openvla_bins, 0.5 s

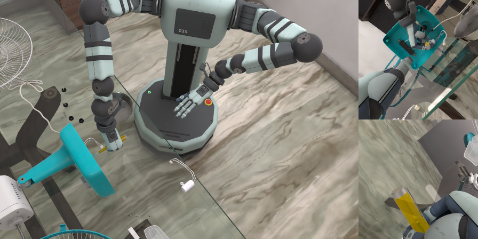R -247 94 1171, -35 31 88, 51 85 -10, 0, tips 14 35 103, 14 42 104, 5 38 51, -9 36 47. L 38 -42 1232, -31 64 70, 66 -38 65, 25, tips 47 -87 62, 23 -122 80, 4 -126 89, -15 -121 82. Camera 1133, 11 -50 -86

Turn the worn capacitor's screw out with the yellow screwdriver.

126 125 128 188 89 149 0 128 128 128 128 128 128 128 128 128 128 128 128 128 128 128 128 128 128 78 128 128 128 128 128 128 128 128 128 128 128 128
